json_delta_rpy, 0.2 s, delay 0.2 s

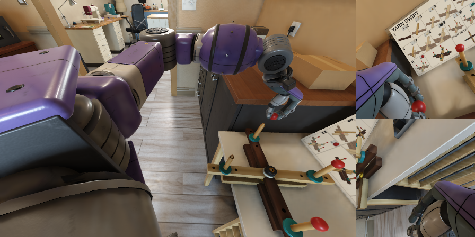R 171 -52 12, 23 96 -15, 70 -27 -66, 4, tips 15 37 125, 21 56 125, 4 56 125, -12 57 122. L 599 209 216, 0 0 -100, -93 37 0, 17, tips 15 -29 124, 24 -61 126, 6 -61 125, -10 -42 56. Base. Head 63 44. Camera 150 73 511, 33 64 -70, 89 -46 0

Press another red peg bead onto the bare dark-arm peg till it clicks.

{"right": {"grip": 0.04}, "left": {"grip": 0.02}, "base": {"forward": 0.1, "left": -0.1, "turn_left": -0.1}}
